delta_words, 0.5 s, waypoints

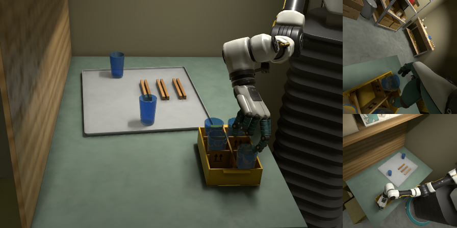R 222 639 1001, -22 96 -16, 58 0 -81, 68, tips 15 6 124, 24 89 125, 6 88 125, -10 41 64, -22 40 58. Base. Camera 756, 2 50 87, 100 -4 0

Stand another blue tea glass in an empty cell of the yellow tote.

R left 136 up 20 away 130 ccw 1 tipright 1 open 2t500499500i500501500m500501500r500499502l501500502 B500500500
